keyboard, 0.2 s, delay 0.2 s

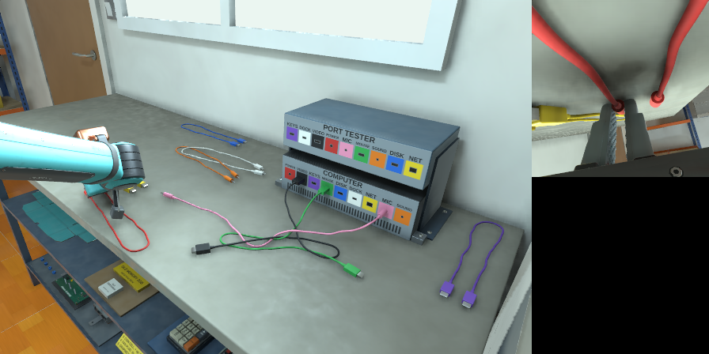R -411 450 790, -53 59 62, -76 0 -65, 10. Base. Camera 465, 1 46 89, 100 -1 0

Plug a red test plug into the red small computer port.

> d1 r12 x10
